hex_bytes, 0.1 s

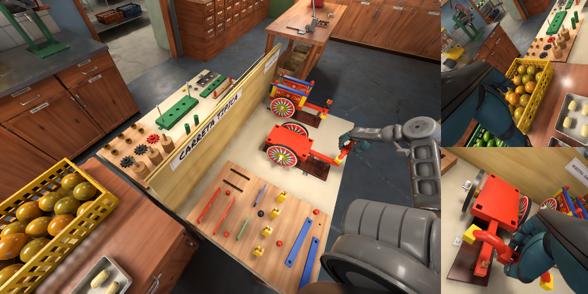R 540 576 399, 1 100 1, -68 0 73, 18, tips 15 30 124, 23 64 125, 6 63 125, -10 42 56. L -463 262 -193, 0 100 0, 33 0 -94, 96, tips 15 12 123, 21 -106 124, 4 -106 125, -13 -107 122. Base. Head -48 55. Camera 1603, 0 81 58, 100 0 0

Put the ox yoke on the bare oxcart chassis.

8567F885F7FE7FF72DF6D800800800800800800800800800800800800800800800800800800000800800800800800800800800800800800800800800800800800
